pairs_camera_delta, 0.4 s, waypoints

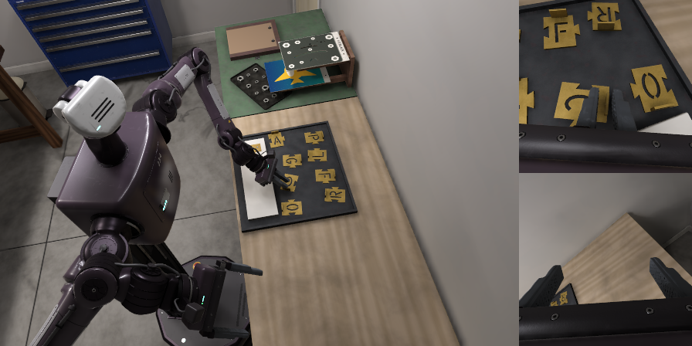R -22 255 757, 85 26 45, -23 97 -12, 110. L 99 37 1471, 76 50 41, -26 81 -52, 16. Base. Camera 2194, -10 -56 -82

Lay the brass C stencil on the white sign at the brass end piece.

R: position x=+0 y=+0 z=+0 rotation rx=+0.0 ry=+0.1 rz=+0.0 | L: position x=-17 y=+0 z=+3 rotation rx=-0.1 ry=+1.6 rz=+0.7 | base forward=+0 left=+1 turn_left=+0.0
